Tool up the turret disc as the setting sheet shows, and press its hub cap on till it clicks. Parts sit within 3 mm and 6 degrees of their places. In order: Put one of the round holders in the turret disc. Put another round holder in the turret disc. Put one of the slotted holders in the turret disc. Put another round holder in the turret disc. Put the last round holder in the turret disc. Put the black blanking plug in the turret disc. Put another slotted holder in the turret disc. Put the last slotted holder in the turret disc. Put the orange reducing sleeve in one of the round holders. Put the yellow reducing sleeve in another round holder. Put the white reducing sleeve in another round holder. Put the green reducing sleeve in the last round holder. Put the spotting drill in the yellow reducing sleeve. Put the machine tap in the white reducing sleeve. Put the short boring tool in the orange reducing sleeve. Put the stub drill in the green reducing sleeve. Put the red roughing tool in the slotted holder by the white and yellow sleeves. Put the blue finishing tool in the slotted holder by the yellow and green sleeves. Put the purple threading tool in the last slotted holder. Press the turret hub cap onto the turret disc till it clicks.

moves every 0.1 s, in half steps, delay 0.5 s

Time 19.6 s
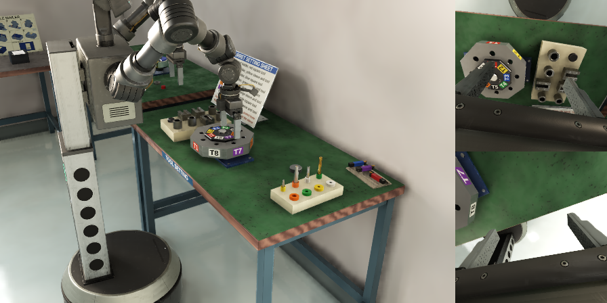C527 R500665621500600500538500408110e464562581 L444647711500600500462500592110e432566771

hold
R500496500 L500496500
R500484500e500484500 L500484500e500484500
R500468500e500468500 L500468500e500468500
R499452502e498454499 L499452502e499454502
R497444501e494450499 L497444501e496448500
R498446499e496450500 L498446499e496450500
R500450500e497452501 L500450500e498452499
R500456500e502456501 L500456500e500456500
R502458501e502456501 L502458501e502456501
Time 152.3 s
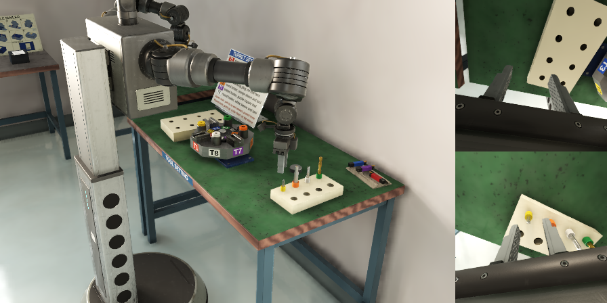C527 R546694601500600500533500595036e540594550 L443667779500600500552500414058e388578793

hold
R500504500
R499512502
R498526504
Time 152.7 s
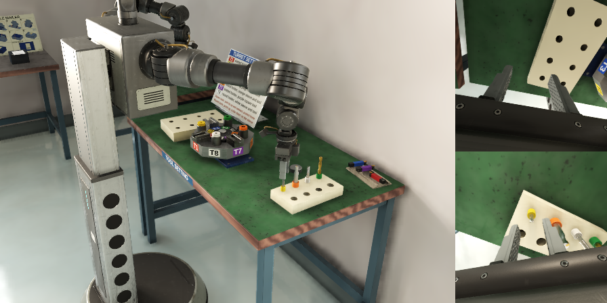C527 R547698600500600500533500595036e539597549 L443667780500600500552500414058e388578793

R499544502
R500556500
R500554500
R500542500
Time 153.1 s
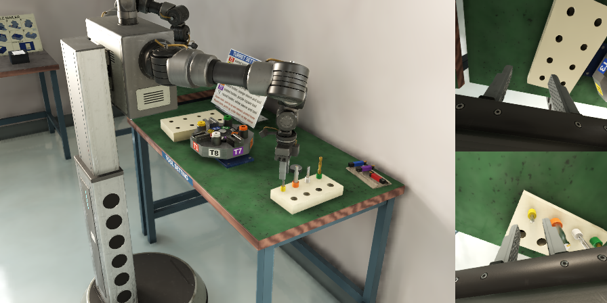C527 R547698600500600500533500595036e539597549 L443667780500600500552500414058e388578793

R502528501e499524502
R500516500e497518496
hold
R500502500
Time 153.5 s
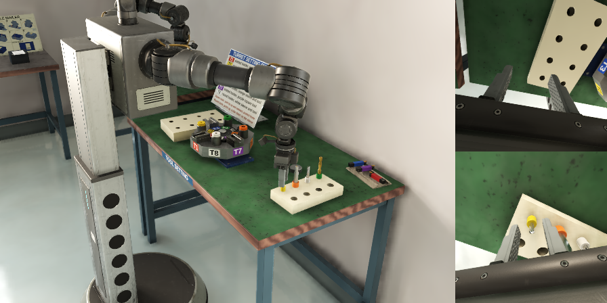C527 R547708600500600500533500595036e540601551 L443667780500600500552500414058e388578793

R498500499500500500464
hold
R500500500
hold
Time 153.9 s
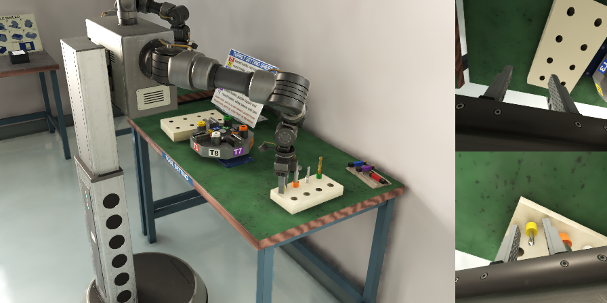C527 R547713600500600500532500595036e540606552 L443667780500600500552500414058e388578793

hold
hold
hold
hold
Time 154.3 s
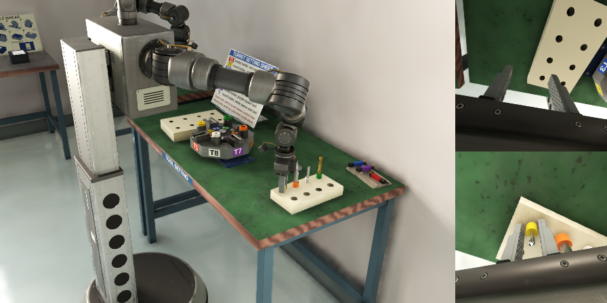C527 R547713600500600500533500595016e540606552 L443667780500600500552500414058e388578793

R500484500
R500464500
R494440506
R483426518
R461424552
R437434585
R421448612e542474613 Le500500500
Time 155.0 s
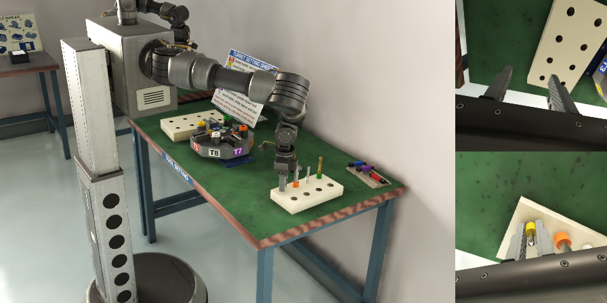C527 R547711600500600500533500595016e540606552 L443667780500600500552500414058e388578793

R412462619e542476640 Le500500500
R410468624e534480658
R410470620e521482662
R409468621e505474675
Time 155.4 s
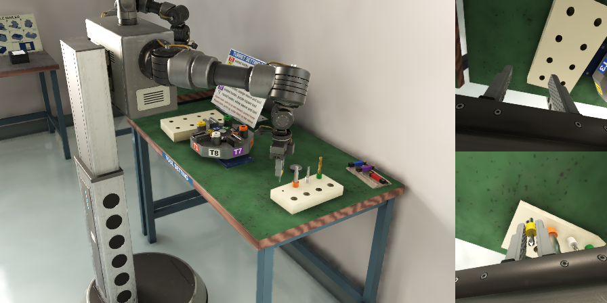C527 R542697607501600501533499594016e540600551 L443667779500600500552500414058e388578793

R407468621e488452681
R408468623e468456680
R408468623e455464666
R409468621e442476653
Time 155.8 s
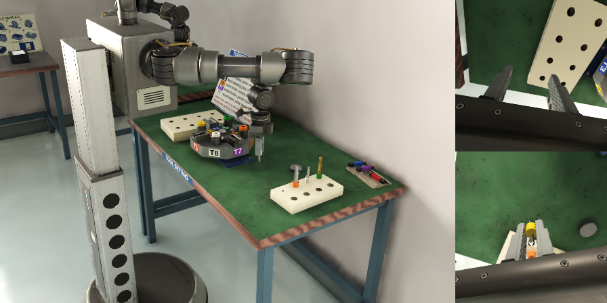C527 R525690630501600500532500595016e548595577 L443668780500600500552500414058e388578793

R411468618e433476639
R410470620e424482632
R410470620e420482618
R412476621e414486608
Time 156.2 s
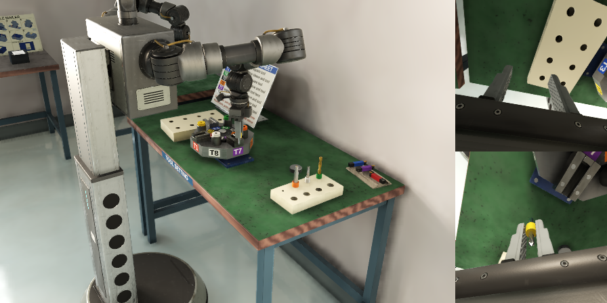C527 R506683654501600500532500595016e546588613 L443667780500600500552500414058e388578793

R413484617
R425502599
R444518577
R468530544
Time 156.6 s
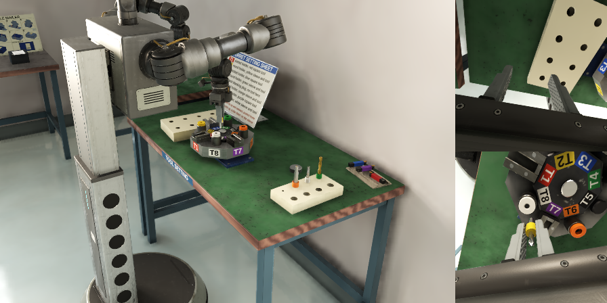C527 R488677678501600500533500595016e533583642 L443667780500600500552500414058e388578793

R489530517
R501518503
hold
R501500498
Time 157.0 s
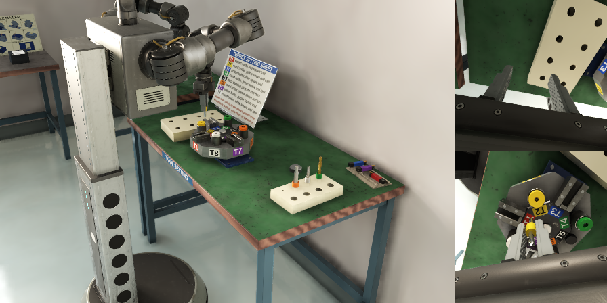C527 R471676701500600499533500595016e513583665 L443667780500600500552500414058e388578793

hold
hold
R501508498
R501518498
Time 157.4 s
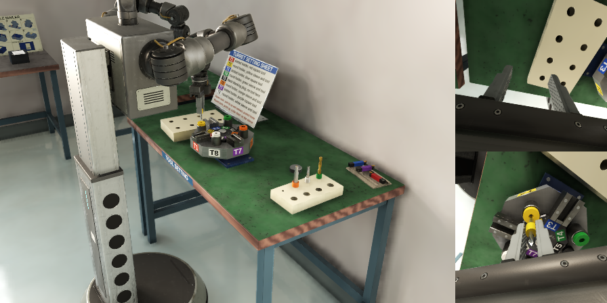C527 R469680704500600500533500595016e510587667 L443667780500600500552500414058e388578793

R500522500
R500520500
R500522500
R500526500
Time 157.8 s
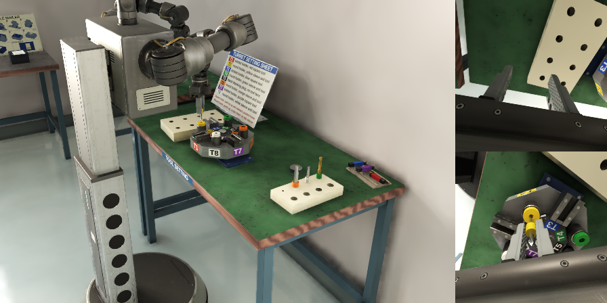C527 R469680704500600500532500595016e511587667 L443667780500600500552500414058e388578793

R501528498
R501526498
R500520500
R500512500
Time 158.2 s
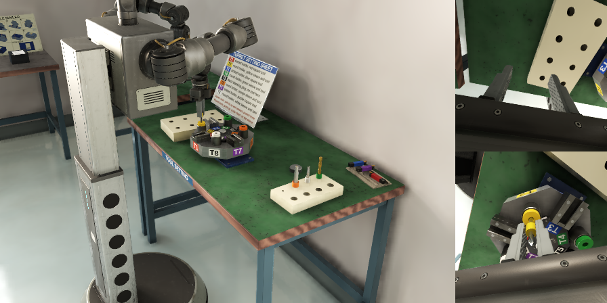C527 R469684704500600500533500595016e510590667 L443667780500600500552500414058e388578793

hold
hold
R500502500500500500514
hold
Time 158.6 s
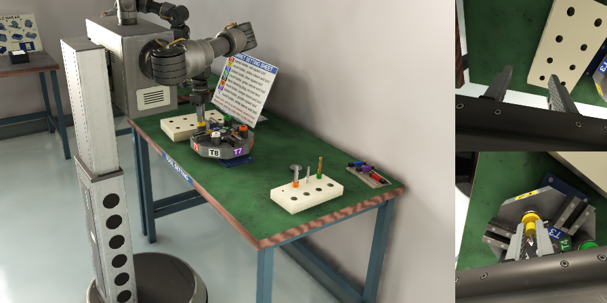C527 R469690704500600500532500595016e510594668 L443667780500600500552500414058e387578793

hold
hold
R501492498
R499476497
R501454498e499460497
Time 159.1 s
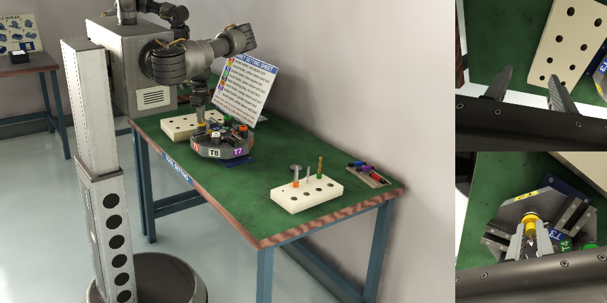C527 R469691704500600500532500595016e510595668 L443667780500600500552500414058e388578793

R502434496
R518430483500500500509
R547444459500498500500
R577466435500494500500
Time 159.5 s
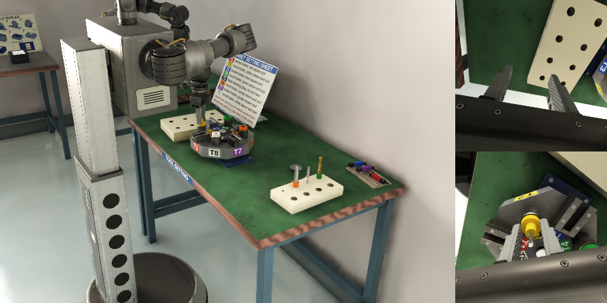C527 R469691704500600500532500595030e510595668 L443667780500600500552500414058e388578793

R598488414500492500500
R609502404499492502500
R611510400497492501500e585496386
R610514402498490499500e573496383
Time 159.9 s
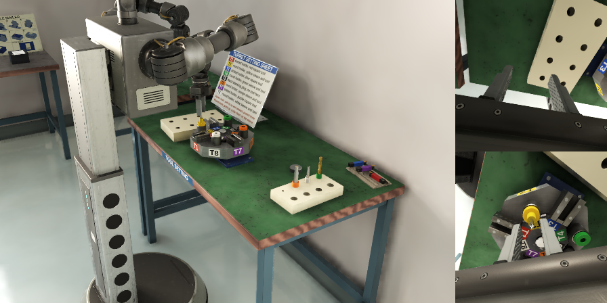C527 R470680702500600500532499595030e512586666 L443667780500600500552500414058e388578793

R608512403498488499500e564500378
R608512403500488500500e558504368
R610514402500488500500e549504365
R613516401500488500500
